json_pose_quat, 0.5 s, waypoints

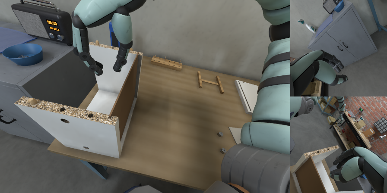R 372 -80 253, 0 0 -100, 27 96 0, 16, tips 13 25 104, 20 54 105, 6 53 105. L 372 657 67, -1 1 -100, -95 32 1, 16, tips 12 -25 105, 20 -54 105, 5 -54 105. Base. Head -30 35. Camera 206 -43 367, 53 -41 -74, -48 -87 13
{"right": {"position": [0.372, -0.080, 0.253], "rotation": [0.002, 0.135, 0.991, 0.000], "gripper": 0.016, "thumb": [0.013, 0.025, 0.104], "index": [0.020, 0.054, 0.105], "middle": [0.006, 0.053, 0.105]}, "left": {"position": [0.372, 0.657, 0.067], "rotation": [0.002, 0.582, -0.813, -0.007], "gripper": 0.016, "thumb": [0.012, -0.025, 0.105], "index": [0.020, -0.054, 0.105], "middle": [0.005, -0.054, 0.105]}, "base": [0.000, 0.000, 0.000], "head": [-0.521, 0.612]}

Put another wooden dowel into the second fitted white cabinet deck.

{"right": {"position": [0.490, -0.173, 0.366], "rotation": [0.091, 0.316, 0.944, -0.017], "thumb": [0.013, 0.024, 0.104]}, "left": {"gripper": 0.015, "thumb": [0.013, -0.025, 0.105]}, "head": [-0.520, 0.612]}
